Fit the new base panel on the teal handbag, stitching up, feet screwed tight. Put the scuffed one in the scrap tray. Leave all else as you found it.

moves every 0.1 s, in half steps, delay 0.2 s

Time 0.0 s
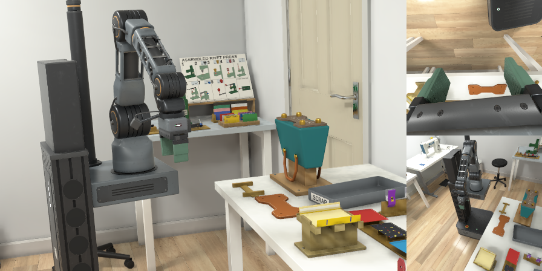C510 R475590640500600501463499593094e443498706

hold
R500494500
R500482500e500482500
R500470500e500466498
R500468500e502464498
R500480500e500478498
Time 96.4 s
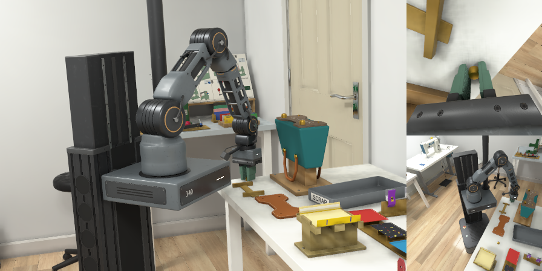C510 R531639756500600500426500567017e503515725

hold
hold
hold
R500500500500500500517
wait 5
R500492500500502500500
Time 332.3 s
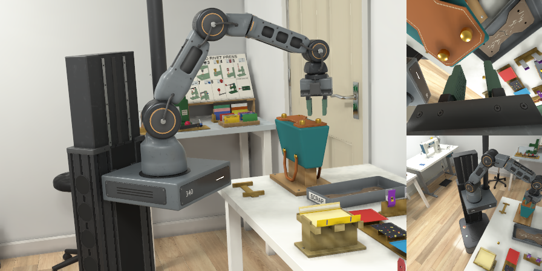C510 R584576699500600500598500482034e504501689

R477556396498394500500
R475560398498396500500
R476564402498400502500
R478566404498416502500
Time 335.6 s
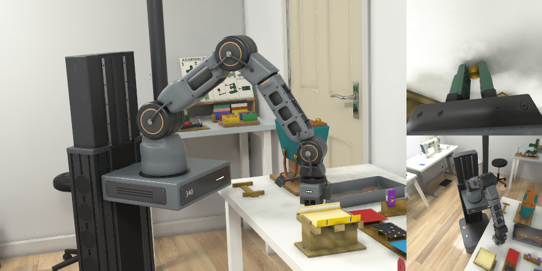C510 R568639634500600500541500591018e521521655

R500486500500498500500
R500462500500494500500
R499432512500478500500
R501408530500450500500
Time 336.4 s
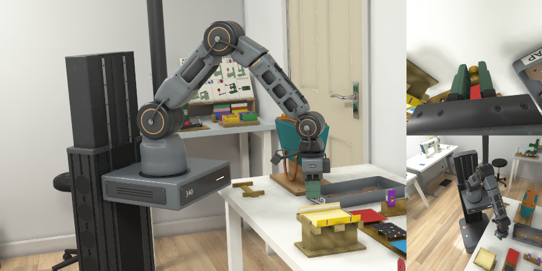C510 R569617642500600500500500600017e510506665

R508414592500414500500
R506418598500412502500
R507422602500412502500
R509424604500412500500
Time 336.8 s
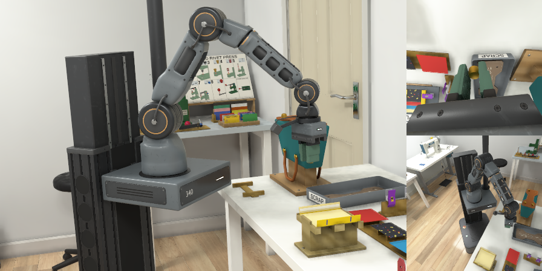C510 R570597661500600500439501579017e500498676

R511430605500412500500
R509434608500412502500
R509436610500414502500
R510440612500414500500
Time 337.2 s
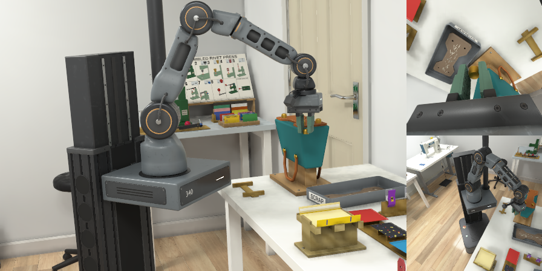C510 R572582681500600499405501533017e494495681

R510446616500412500500
R510450618500414502500
R512456619502414502500
R513466621502412500500
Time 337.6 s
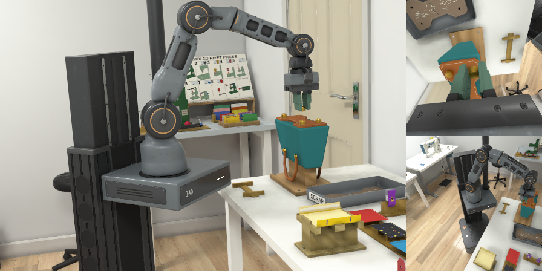C510 R574568708500600499408500460017e494496690

R511478624500412500500
R511492626500414500500
R510520618500414500500
R508550598500414500500
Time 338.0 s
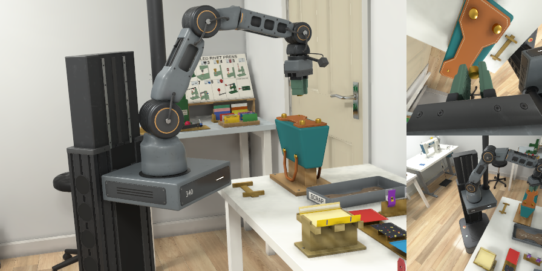C510 R576561735500600499452499412017e501501701

R507570570502414500500
R506574538502418500500
R503564514500434500500
R500544502500462500500
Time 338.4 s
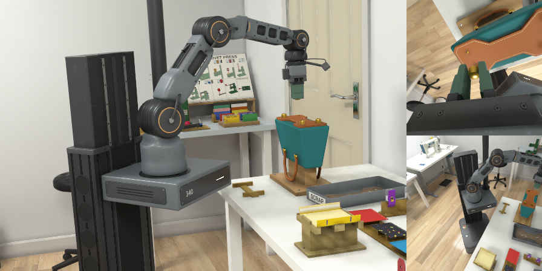C510 R577572754500600500515500401017e507508709

R500524500500484500500
R500508498500494500500
hold
hold
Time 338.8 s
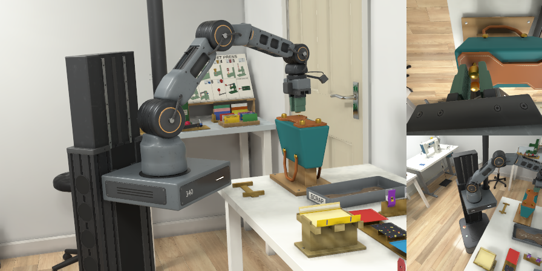C510 R578580755500600500539500408017e508509710

R502508500
R504516500500506500500
R504512500500528500500
R500506500502556500500
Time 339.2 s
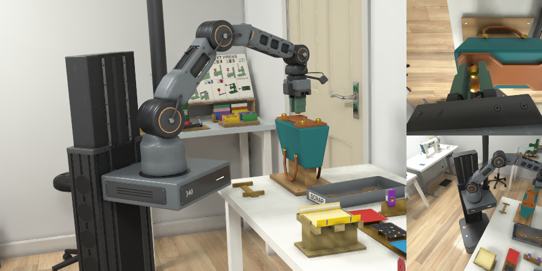C510 R578581755500600500540500408017e508510710

R500504500502584500500
R500504500502602500500
R500504500502610500500
R502504500502612500500
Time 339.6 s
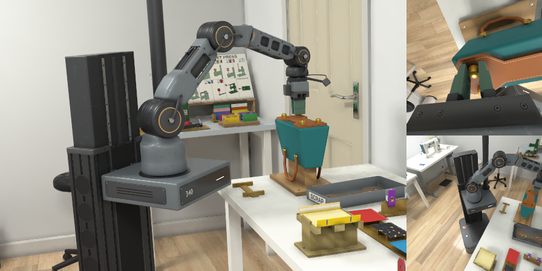C510 R578582755500600500493500400017e509510711

R502504500502614498500
R502504500502614498500
R502504500502612498500
R502504500502612498500
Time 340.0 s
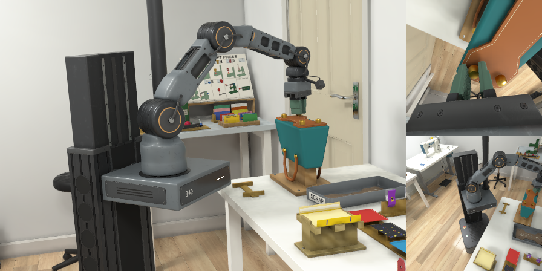C510 R578582755500600499421499439017e509510711

R502504500502614498500
R502504498502614498500
R502506498502612498500
R502506498502612498500
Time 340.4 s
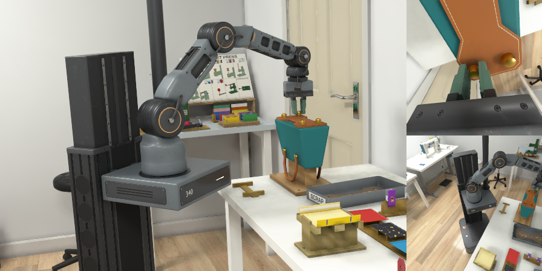C510 R578582755499600500400499507017e509511711

R502506498500614498500
R500506498500614498500
R500506498500612498500
R500506496500612500500
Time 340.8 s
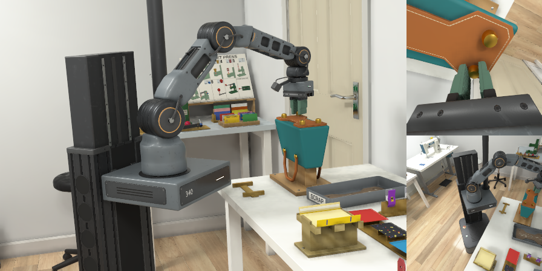C510 R578582755500600500448500585017e509510711

R500506496500612500500
R500506498500614500500
R500506498502614500500
R498506498502612500500
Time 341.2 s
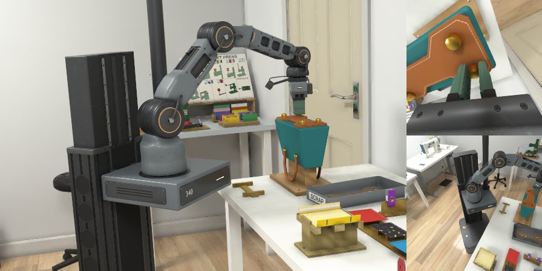C510 R578582755500600500518500598017e509510711

R498504498502612500500
R498502498502614500500
R498502498502612498500
R498500498502612498500
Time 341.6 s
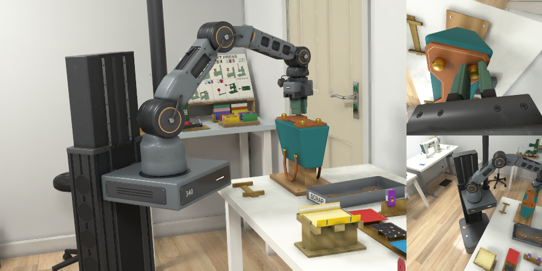C510 R578582755500600500585501552017e509510711

R498500500502612498500
R498498500502610498500
R498498500502596498500
R500498500500574498500
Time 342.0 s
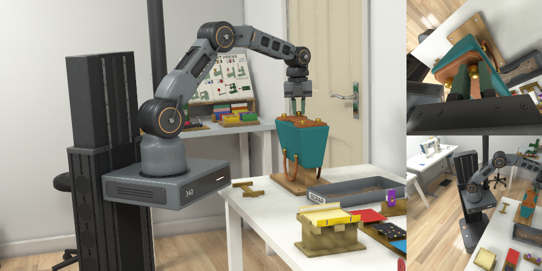C510 R578582755499600500596501472017e509510711

R500498500500540498500
hold
hold
hold
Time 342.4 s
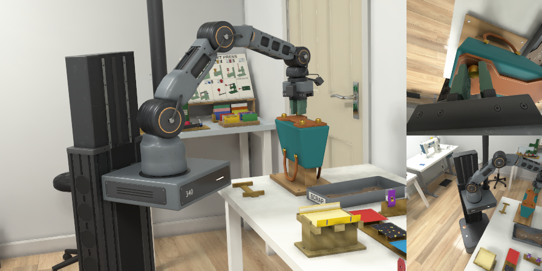C510 R578582755500600500567500426017e509510710

R500496500
R500494500
R500492500
R500500500500500500500
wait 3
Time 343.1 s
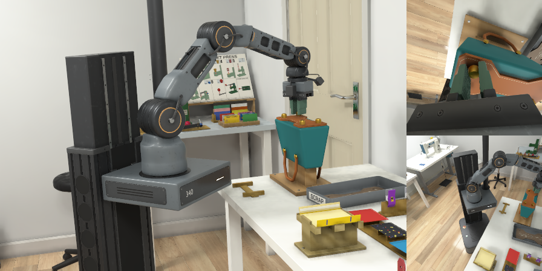C510 R578582755500600500567500426017e509510711

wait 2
R500500500500498498510
R500500500500494498507
R500500500500492500500
R500500500500488500500
R500500500500468500500
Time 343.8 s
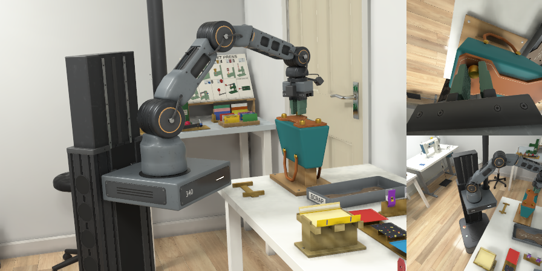C510 R578582755500600500569500428017e509510710

R498500500498440500500
R500500500498410500500
R500500500500390500500
R500500498500384500500
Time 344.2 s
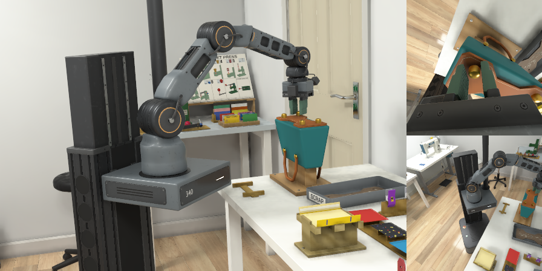C510 R578582755500600500585500447024e509510711

R500500498500382500500
R500500500498380500500
R500500500498380500500
R500500500500380500500
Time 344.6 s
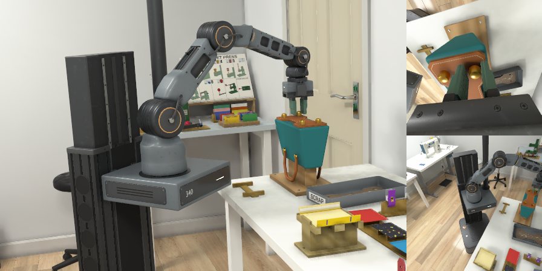C510 R578582755500600500592500539024e509510711

R500500498500382500500
R500500498498382500500
R500500500498380500500
R500500502500380500500
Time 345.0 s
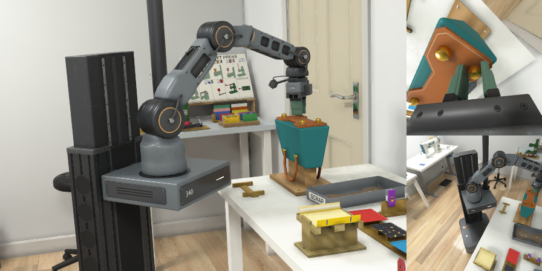C510 R578582755500600500538500593024e509510710

R500500500500382500500
R500500498498382500500
R502500500498380500500
R502500500500380500500
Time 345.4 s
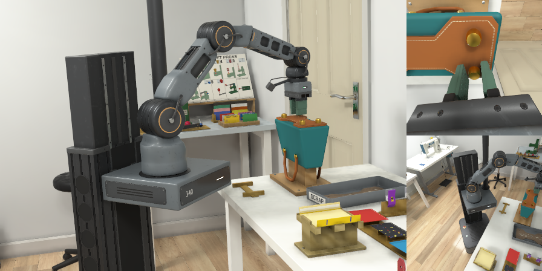C510 R578582755500600500442500581024e509510710

R500500500500380500500
R498500500498382500500
R500500500498382500500
R500500500498380500500
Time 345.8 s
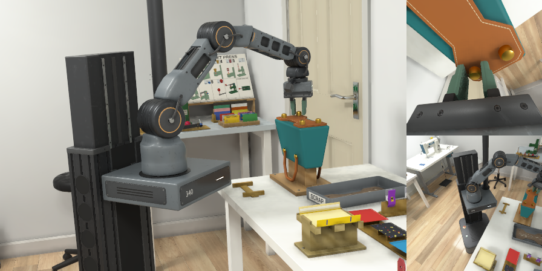C510 R578582755500600500401500516024e509510710

R500500498500382500500
R500500500500382500500
R500500500500382500500
R500500500498380500500
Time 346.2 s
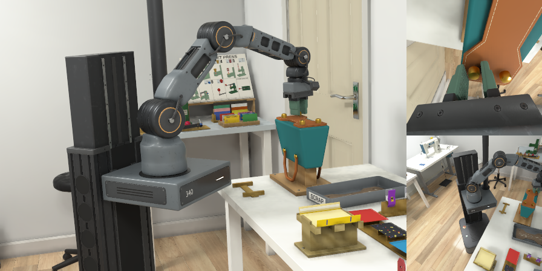C510 R578582755500600500433500426024e509510710

R500500500498384500500
R500500500500400500500
R500500498500424500500
R500500498500458500500
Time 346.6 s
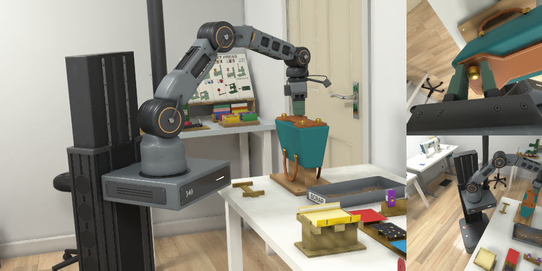C510 R578582755500600500514500401024e509510711

R500500500500486500500
hold
hold
R500500500500504500475
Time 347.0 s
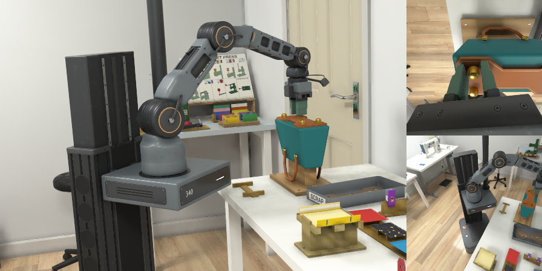C510 R578582755500600500540500408024e509510711

R500500500500506500500
R500500500500506500500
R500498500500512500500
R500498500500534500500
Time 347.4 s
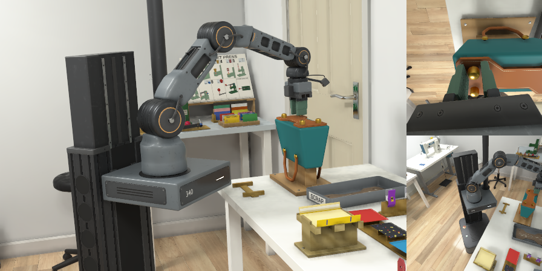C510 R578582755500600500537500407024e509510711

R502500500500560500500
R502500500502588500500
R502500500502610498500
R502500500502618498500
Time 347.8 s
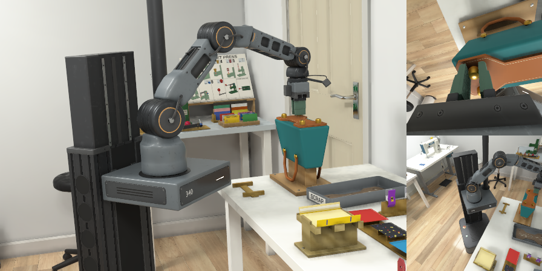C510 R578582755500600500495500400017e509510711

R500500500502618500500
R500500500502620500500
R500500500502620500500
R502500500502618498500
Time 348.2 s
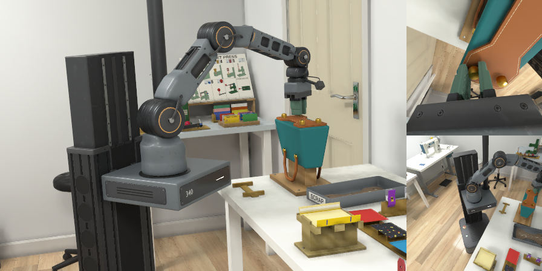C510 R578582755500600500426499433017e509510711

R502500500502618498500
R502500500502618498500
R502500500502620498500
R502500500502620498500
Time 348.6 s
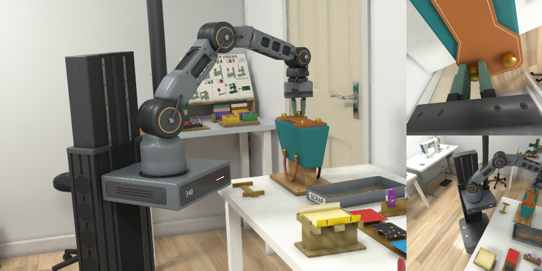C510 R578582755499600499401499515017e509511711

R502500500502620498500
R502500500502618498500
R502500500502618498500
R502500500500618498500
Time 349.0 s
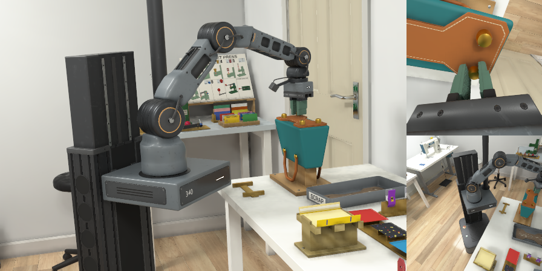C510 R578583755499600500461500592017e509511711

R502500500500620498500
R502500500502620498500
R502500500500618498500
R502500500500618498500
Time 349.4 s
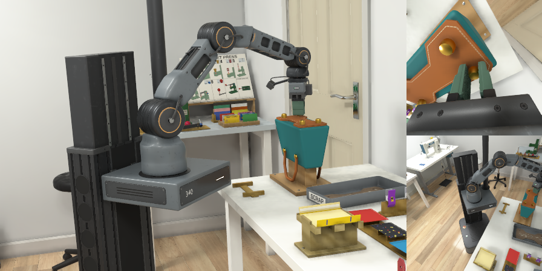C510 R578583755499600500537500593017e509511711

R502500500502620498500
R502500500502620498500
R502500500502618498500
R502500500502618498500
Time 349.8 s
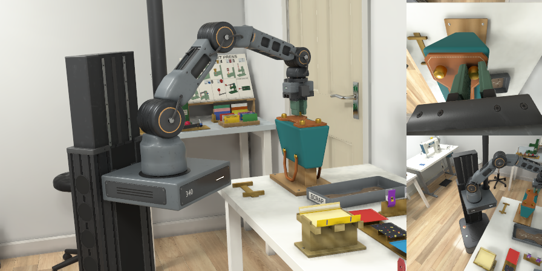C510 R578583755499600500598501518017e509511711

R502500500502616498500
R502500500500600498500
R502500500500576498500
R502500500500542498500
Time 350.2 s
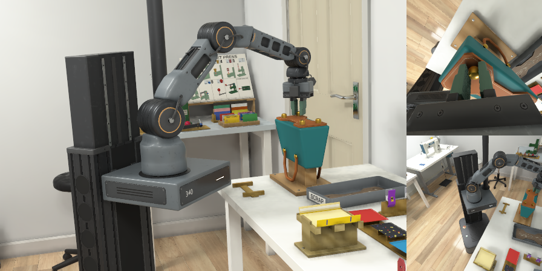C510 R578583755499600500580501440017e509511711

R502500500500514498500
hold
hold
R502500500500496498510
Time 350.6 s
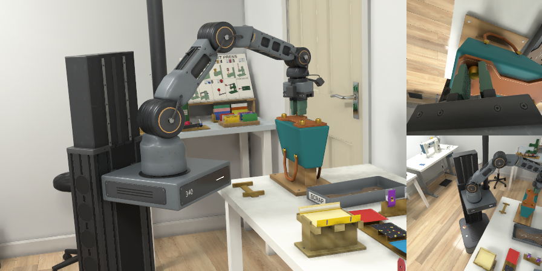C510 R578583755499600500567501425017e509511711

R502500500500494498507
R502500500500492498500
R502500500500488498500
R502500500500466498500
R500500500500438498500
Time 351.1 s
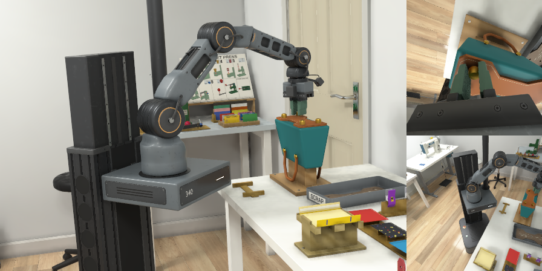C510 R578583755499600500569501428017e509511711

R498500500498410500500
R498500500498390500500
R500500500500382500500
R500500498500382500500
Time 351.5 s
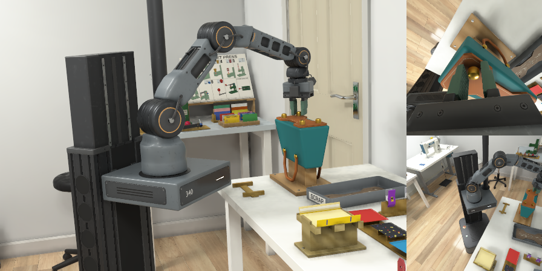C510 R578583755500600500593500463024e509510711

R500500498498382500500
R500500500498380500500
R500500500498380500500
R500500500500382500500
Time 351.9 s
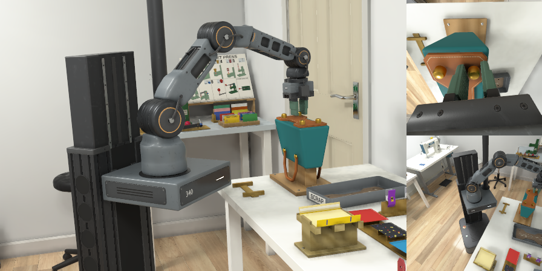C510 R578583755500600500581500558024e509510711

R500500500500382500500
R500500498498380500500
R500500498498380500500
R500500500498382500500
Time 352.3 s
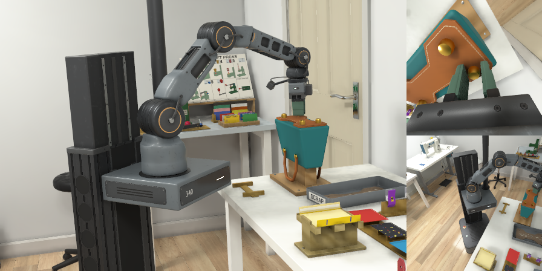C510 R578583755500600500505500600024e509510711

R500500500498382500500
R500500500498380500500
R500500500500380500500
R500500500500380500500
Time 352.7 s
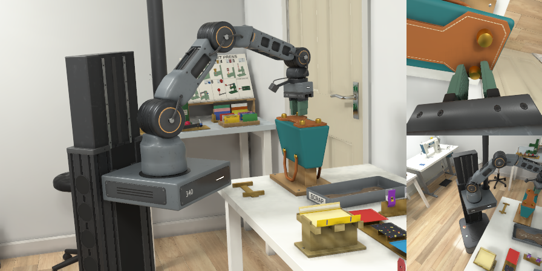C510 R578583755500600500433500574024e509510711

R500498500498382500500
R498498500498382500500
R498500500498382500500
R500500500498380500500
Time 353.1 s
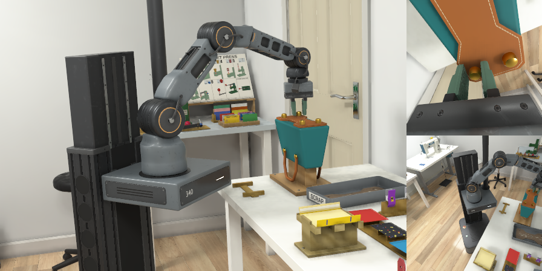C510 R578583755500600500401500483024e509510711

R500500500500380500500
R500500500500382500500
R500500498498382500500
R500500500498384500500
